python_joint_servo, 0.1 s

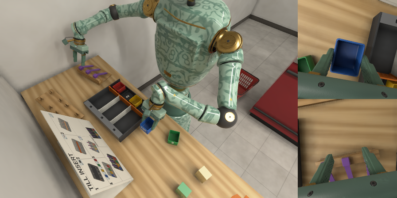R joints 36 68 -30 97 95 -85 28, 503 -450 151, 37 9 -92, 24 -97 0, 60. L joints 55 39 -64 118 82 -117 109, 461 169 122, 35 3 -94, 7 -100 0, 55. Torso joints 369. Base. Camera 745 466 857, -42 -44 -79, -74 67 2
right.servo_j([0.631, 1.194, -0.527, 1.685, 1.665, -1.486, 0.482])
right.gripper.move(0.060)
left.servo_j([0.965, 0.686, -1.117, 2.056, 1.430, -2.042, 1.901])
left.gripper.move(0.055)
torso.move(0.369)
base.move(0.000, 0.000, 0.000)

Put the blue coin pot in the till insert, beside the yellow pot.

right.servo_j([0.631, 1.195, -0.527, 1.686, 1.665, -1.486, 0.482])
left.servo_j([0.994, 0.580, -1.215, 2.124, 1.480, -2.182, 2.144])
left.gripper.move(0.051)
